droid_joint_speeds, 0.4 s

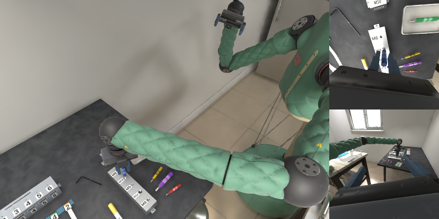R joints 39 25 -9 144 -95 69 -9, 513 -55 365, 23 97 -7, 95 -21 22, 110. L joints 96 59 -97 76 93 -88 136, 876 582 85, 0 0 -100, -88 -48 0, 22. Torso joints 592. Camera 661 1010 798, 11 -73 -68, -99 -14 -1

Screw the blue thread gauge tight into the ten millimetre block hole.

[0.00, 0.00, 0.00, 0.00, 0.00, 0.00, 0.00, 0.00, 0.00, 0.00, 0.00, 0.00, 0.00, 0.00, 0.04, 0.92, 0.000]
